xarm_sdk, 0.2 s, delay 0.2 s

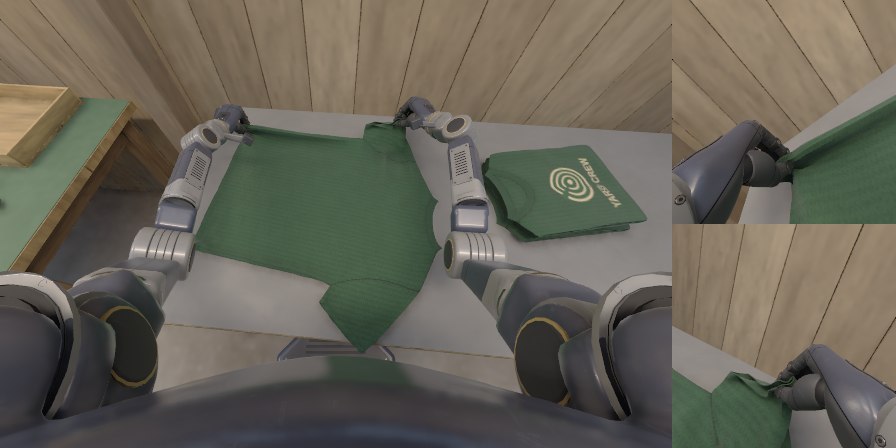R 747 -194 84, 40 41 -82, 89 3 45, 0, tips 16 43 125, 22 52 126, 3 50 127, -12 47 122, -28 49 109. L 762 298 46, 48 -5 -88, -87 9 -48, 0, tips 16 -43 124, 22 -54 127, 6 -49 127, -12 -47 122, -28 -48 109. Base. Head 0 62. Camera 99 0 628, 47 0 -88, 0 -100 0
right.set_servo_cartesian([747.4, -194.0, 83.8, 151.5, -20.7, 102.7])
right.set_gripper_position(0)
right.move_thumb(15.5, 42.6, 124.6)
right.move_index(21.5, 52.2, 125.8)
right.move_middle(2.9, 49.6, 127.0)
right.move_ring(-12.2, 47.2, 121.8)
right.move_little(-27.9, 49.1, 109.3)
left.set_servo_cartesian([761.8, 297.8, 46.3, -151.1, -0.1, -96.0])
left.set_gripper_position(0)
left.move_thumb(15.9, -43.3, 124.2)
left.move_index(21.9, -53.7, 126.5)
left.move_middle(5.8, -49.3, 126.7)
left.move_ring(-12.3, -47.0, 121.9)
left.move_little(-28.0, -48.4, 109.4)
base.move(0.0, 0.0, 0.0)
head.move(0.1, 62.0)

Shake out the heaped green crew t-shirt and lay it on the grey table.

right.set_servo_cartesian([713.6, -185.7, 119.0, 149.9, -18.7, 105.9])
right.move_thumb(20.6, 81.0, 102.9)
right.move_index(19.0, 30.6, 115.0)
right.move_middle(5.4, 35.7, 119.0)
right.move_ring(-12.2, 48.0, 121.8)
right.move_little(-27.9, 49.8, 109.3)
left.set_servo_cartesian([750.3, 300.2, 60.4, -150.5, 0.0, -96.6])
left.move_thumb(20.1, -80.0, 103.6)
left.move_index(19.0, -29.9, 115.2)
left.move_middle(4.9, -35.8, 119.5)
base.move(-0.2, 0.0, 0.0)
head.move(0.1, 61.9)
